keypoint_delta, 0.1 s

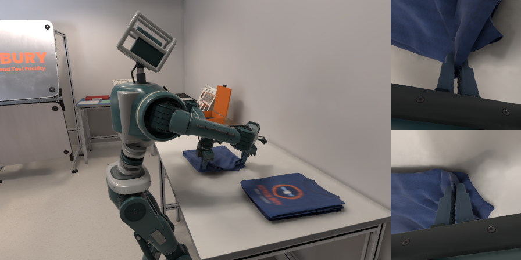R 254 539 1249, -13 95 30, 35 32 -88, 4. L 38 538 1171, -9 95 29, 34 30 -89, 7. Base. Camera 581, 0 28 96, 100 1 0

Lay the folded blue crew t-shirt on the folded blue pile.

R499507501501500500498498508 L500506500498500504501502496 B500500500
